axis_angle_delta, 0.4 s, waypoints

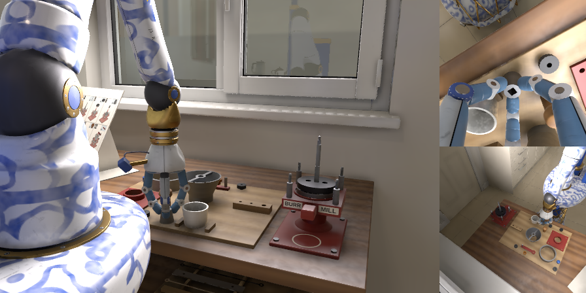R 381 28 38, -1 0 -100, 85 53 -1, 18, tips 0 -17 146, 14 8 146, -15 9 146. Camera -244 -387 352, 89 41 -23, 42 -91 0

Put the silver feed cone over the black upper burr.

position: 0.2 -0.5 2.9; rotation: 0.84 -0.54 0.10 0.1; gripper: 0.3; thumb: 0.0 1.5 -0.8; index: -2.1 -1.1 -1.3; middle: 2.0 -1.1 -1.3
